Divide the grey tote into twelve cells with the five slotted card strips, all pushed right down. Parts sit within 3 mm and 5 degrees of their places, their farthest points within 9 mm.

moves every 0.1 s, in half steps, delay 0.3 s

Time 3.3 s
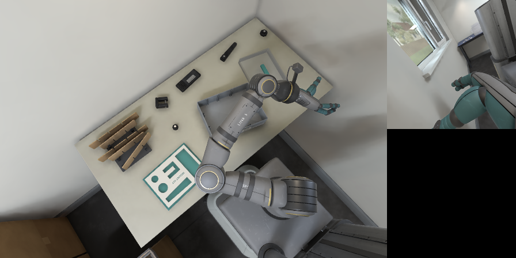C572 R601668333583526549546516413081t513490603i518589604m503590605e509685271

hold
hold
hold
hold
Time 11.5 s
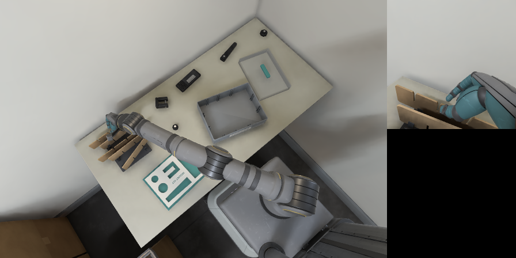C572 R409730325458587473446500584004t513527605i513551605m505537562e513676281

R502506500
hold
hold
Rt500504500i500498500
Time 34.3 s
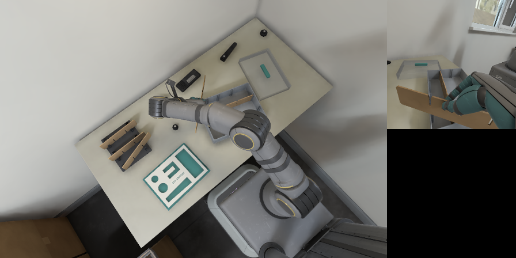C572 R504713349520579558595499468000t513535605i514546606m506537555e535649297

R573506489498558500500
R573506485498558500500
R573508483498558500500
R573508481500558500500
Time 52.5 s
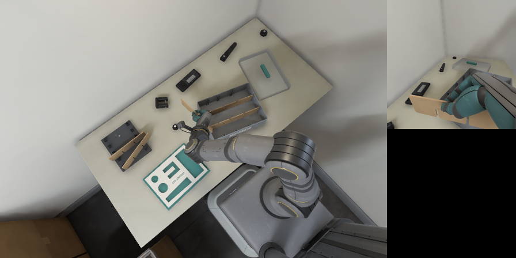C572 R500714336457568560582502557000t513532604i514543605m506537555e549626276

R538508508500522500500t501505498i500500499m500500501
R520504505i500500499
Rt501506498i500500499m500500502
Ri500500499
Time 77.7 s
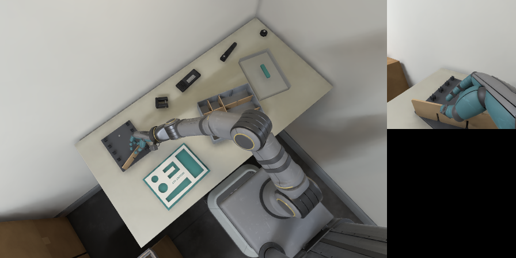C572 R436730303454568443422500563003t513528604i513551605m505537562e535648297

hold
hold
R502500502
Rt500502500i500498500
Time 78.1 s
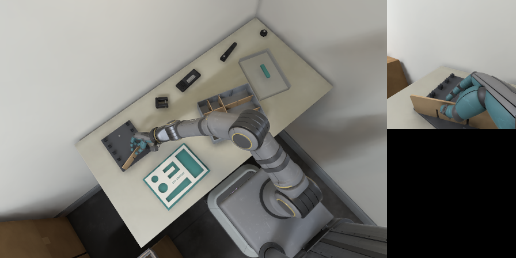C572 R436733303454568443422500563003t513528604i513551605m505537562e534650298

Rt500504500i500496500
Rt500504500
Rt499504500i500496500
Rt500504500i501496500
Rt500499500i501496500
R500498500t500501500
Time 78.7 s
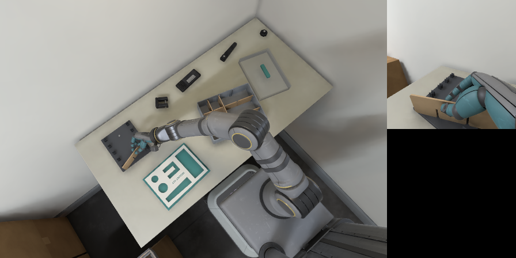C572 R436733303454568443422500563000t513531604i513548605m505537562e534651298

R500494500t500505498i500496498m500500499
R500488500t501508497i501495497m500500497
R500478500i500496498
R502468502t500504499i500497499m500500497
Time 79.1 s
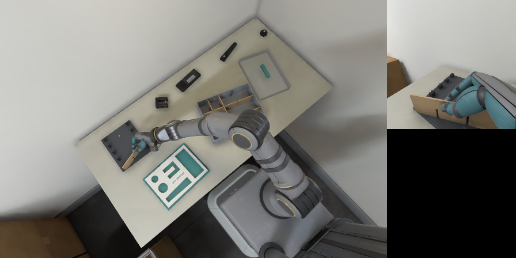C572 R436733303454568443422500563000t513531605i514545606m505537562e534650298

R502454502m500500497
R502444502m500500498
R500438500
R500438500
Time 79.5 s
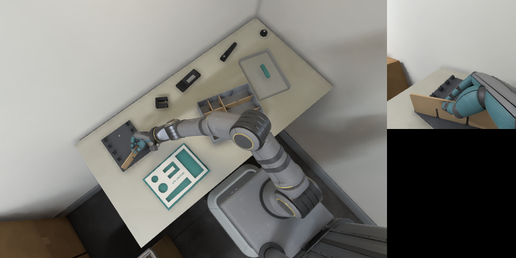C572 R436730303454568443422500563000t513534604i514546605m505537559e535649297

R500446500
R502460502
R502476502
hold
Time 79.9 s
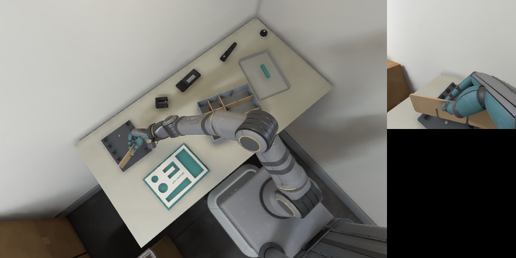C572 R436720303454568443422500563000t513533604i514545605m505537557e538643294

R500496500
hold
hold
R508498506500504500500
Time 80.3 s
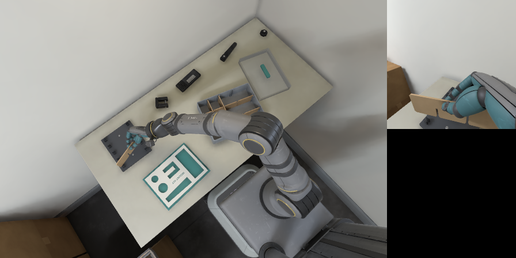C572 R436715303454568443422500563000t513533604i514545605m505537557e539640292

R515496513500510500500
R531494527500520500500
R546494538500530500500
R566494551500540498500
R579494560502550498500
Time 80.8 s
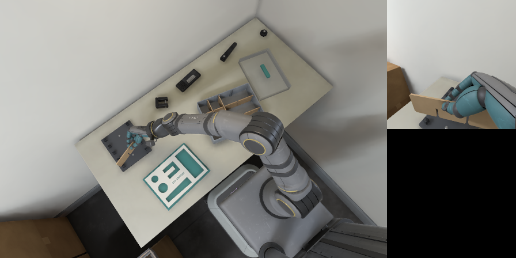C572 R437715304453568444424500565000t513533604i514545605m505537557e540640292

R587492564502554498500
R589492564502558500500
R591492564500558500500
R591494562500558500500t501505499i501495499
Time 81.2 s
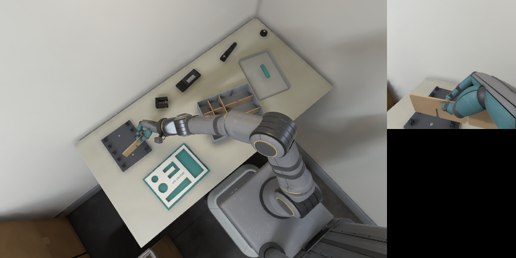C572 R446714311442568455439500579000t513533604i514545605m505537557e545634288

R593492560500558500500i501494498m500500499
R594494556500558498500t501506498i501493498
R596496552500558498500t501507498m500500498
R596498550500558498500
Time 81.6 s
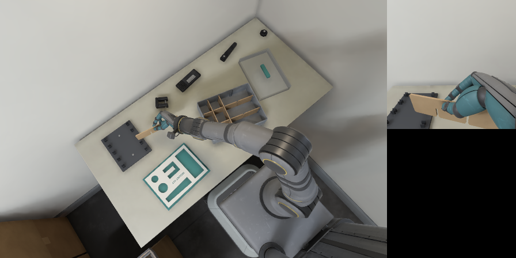C572 R461713323431568478469500595000t513533604i514545605m505537557e548627277

R598498546502558500500
R598498544502558500500
R598500540502558498500
R600500539500558498500
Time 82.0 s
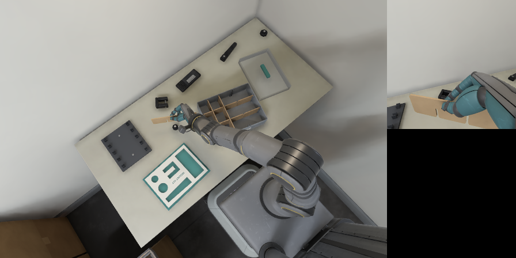C572 R478712332428569502503500600000t513534604i514545606m505537555e551624270

R601502535500558498500
R603502533500558500500
R603504531500558500500
R603506527500558500500
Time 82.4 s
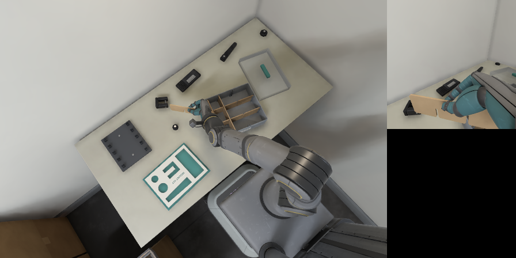C572 R495712340433569526536500593000t513534605i514545606m505537555e553622266

R603506525500558498500
R601508521500558498500
R603510519500558498500
R601512515500558500500e478506505
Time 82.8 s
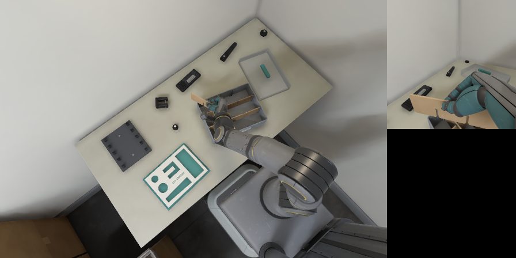C572 R513713346445569547565500576000t513534605i514545606m505537555e555622265

R592512512500552500500
R578512507500544500500
R556510506500532498500
R540506504500520498500t501504498i501495498
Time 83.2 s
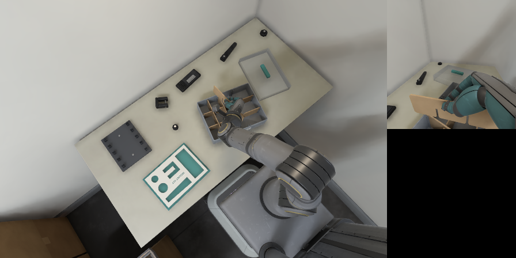C572 R532715349465570563587500549000t513534605i514545606m505537555e554622267

R518504503500510500500t501503499m500500501
R508502500500504500500t501504499i501496499
hold
Rm500500501
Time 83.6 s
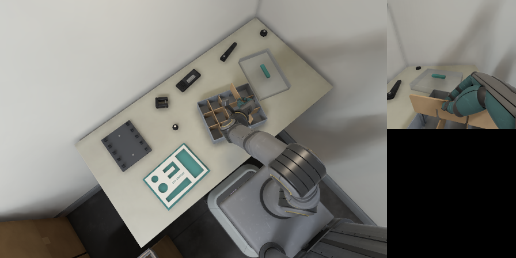C572 R544717350480570569596499529000t513534604i514545605m505537555e550623268

hold
R500500502
R500504502498504500500
R500508504498506502500
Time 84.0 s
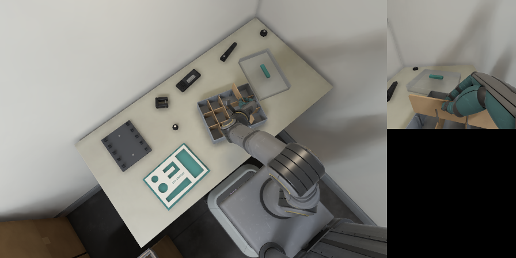C572 R545717350481570569596499527000t513533605i514545606m505537556e550623268

R500512504498506502500
R502512502
R502514500
R502514500
R500518502
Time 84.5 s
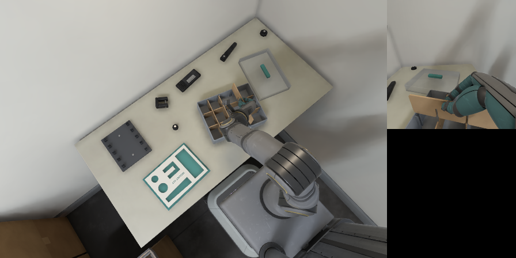C572 R544718350482570569597500525000t513533605i514545606m505537557e549624268

R500518502
R500514502
R500508500
hold
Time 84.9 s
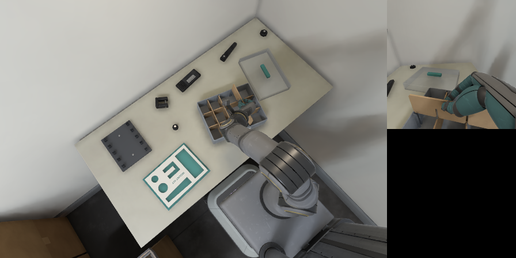C572 R545721350482570569597500524000t513533605i514545606m505537557e546625269

hold
hold
hold
R500504502
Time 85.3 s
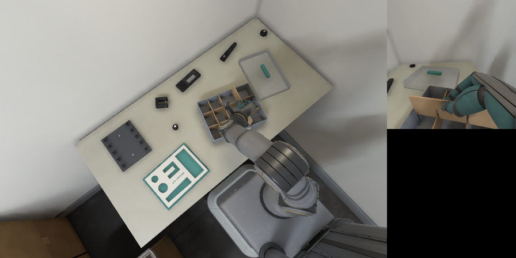C572 R545723350482570569597500524000t513533605i514545606m505537557e544627270

R500510502
R500514502
R502514500
R502514500
R502514500
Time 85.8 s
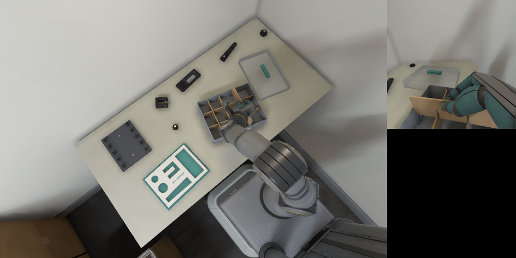C572 R545723350482570569597500524000t513533605i514545606m505537557e543627270

R500516500i500495498
R500514502
R500514502t501505498
R500514502
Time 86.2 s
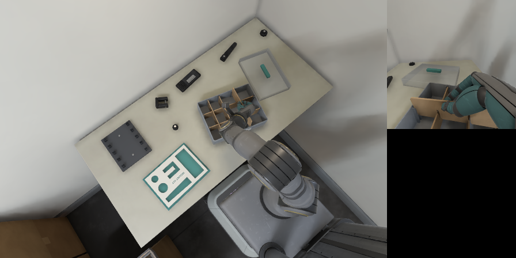C572 R545726350482570569597500524000t513533605i514545606m505537556e541628271

R500516502
R500516502t501504499
R502514502
R502514502
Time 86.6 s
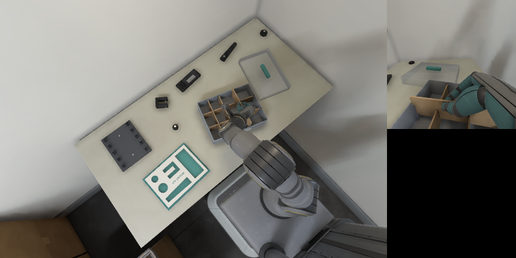C572 R545728350482570569597500524000t513533604i514545605m505537557e539630271

R500514502i501496499
R500516502
R500516502
R500516502
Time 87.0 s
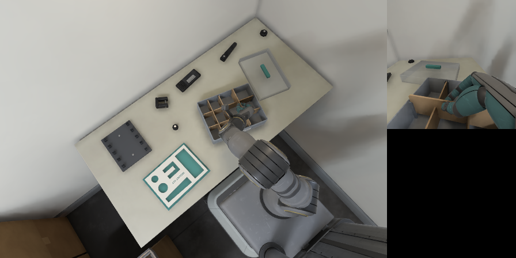C572 R545731350482570569597500524000t513533605i514545605m505537557e537632272

R500514502
R500514502
R500514502
R500516502
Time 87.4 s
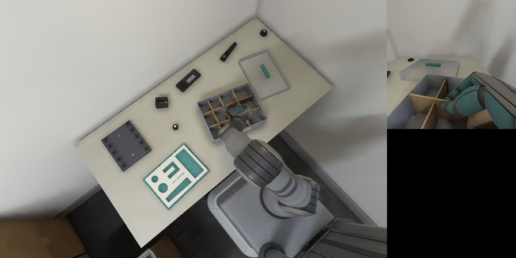C572 R545734350482570569597500524000t513533605i514545606m505537557e534634273

R500516500
R500518502
R500522502t498505499i500495498
R500500502t498507498
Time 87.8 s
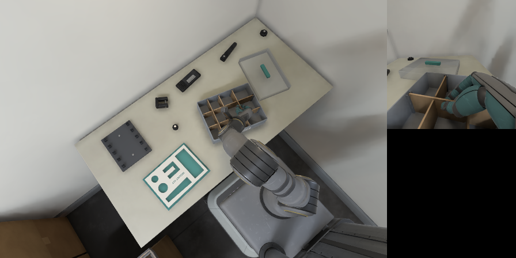C572 R545735350482570569597500524000t515533605i514545606m505537556e532635274

Rm500500501
Ri501495498
Rt500506498m500500499
hold
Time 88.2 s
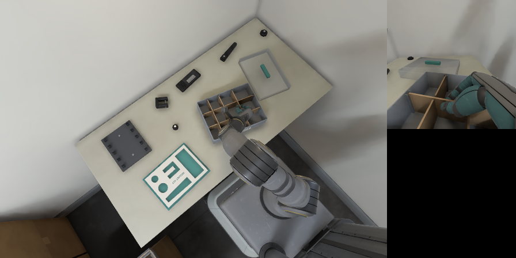C572 R545735350482571568597500525000t514533605i514544605m505537556e532636274

hold
Rt500505498i501495498
R500500500t500502499i500498499
Rt500499500i500501500
Rt500499500
Rt500498500i500502500
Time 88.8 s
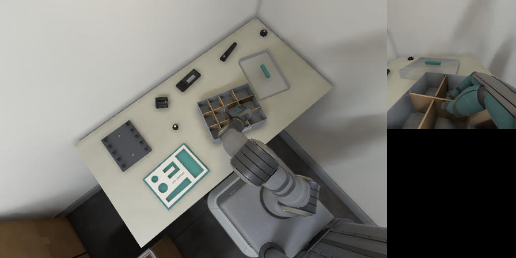C572 R545735350482570569597500525000t514533605i514544605m505537555e533635274

Rt500498500i500502500
R500496502t500496500i499504500
R500494502
R500488502m500500501
R502480500t500499500m500501503
R500464500502500500500t499500500i500501500
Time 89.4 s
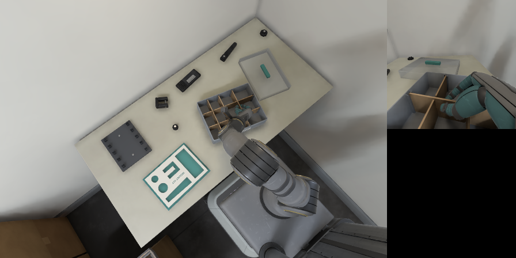C572 R545735350482570569597500524001t514529605i514549605m505537555e533635274

R498446500506500502500t499498500i500503500m500501503
R494428500512500503500t499492500i500508500m500500502
R492416498516500503500t499487500i499513500m500500502
R492418498518500503500t500488500i500512500
